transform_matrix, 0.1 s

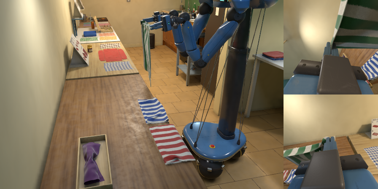R 606 -115 1298, 99 0 -14, 0 -100 0, 2. L 608 118 1288, 98 0 -21, -21 0 -98, 6. Base. Camera 977 1645 1540, -17 -89 -42, -98 20 -2
right matrix: 0.139 0.000 0.990 0.606 0.004 -1.000 -0.001 -0.115 0.990 0.004 -0.139 1.298; gripper: 0.002
left matrix: -0.002 -0.210 0.978 0.608 -1.000 -0.002 -0.002 0.118 0.003 -0.978 -0.210 1.288; gripper: 0.006
base: 0.000 0.000 0.000

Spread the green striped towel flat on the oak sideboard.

right matrix: 0.137 -0.001 0.991 0.604 0.002 -1.000 -0.001 -0.116 0.991 0.002 -0.137 1.300
left matrix: -0.002 -0.208 0.978 0.605 -1.000 -0.002 -0.002 0.117 0.002 -0.978 -0.208 1.290; gripper: 0.000
